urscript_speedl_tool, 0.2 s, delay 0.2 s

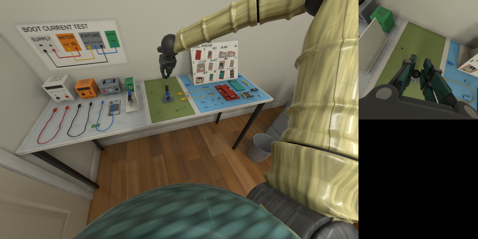R -87 366 738, -22 81 55, 93 0 37, 20. Base. Camera 1372, 0 73 68, 100 0 0

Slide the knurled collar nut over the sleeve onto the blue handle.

speedl(in_tool([0.000, -0.002, 0.005, 0.00, 0.00, 0.00]), a=5)
rq_move(255)
set_base([0.000, 0.000, 0.00])
